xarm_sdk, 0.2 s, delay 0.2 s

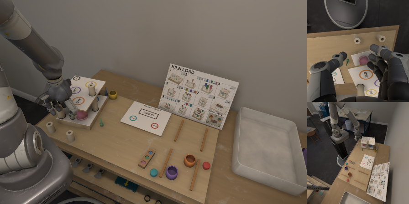R 301 232 1035, 0 1 -100, -19 98 1, 65, tips 0 -45 176, 30 43 178, 0 43 178, -30 43 178. Base. Camera 56 -460 1711, 59 44 -67, 66 -75 8
arm.set_servo_cartesian([301.2, 231.6, 1034.8, 179.5, 0.2, -169.0])
arm.set_gripper_position(361)
arm.move_thumb(0.0, -45.0, 176.0)
arm.move_index(30.3, 42.9, 178.0)
arm.move_middle(0.0, 42.9, 178.3)
arm.move_ring(-30.3, 42.5, 177.9)
base.move(0.0, 0.0, 0.0)

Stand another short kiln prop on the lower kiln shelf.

arm.set_servo_cartesian([287.7, 227.0, 946.7, 179.7, 0.1, -165.7])
arm.set_gripper_position(365)
arm.move_thumb(0.0, -45.5, 176.1)
arm.move_index(30.3, 43.2, 178.0)
arm.move_middle(0.0, 43.3, 178.3)
arm.move_ring(-30.3, 42.8, 178.0)
base.move(-0.1, 0.0, 0.0)
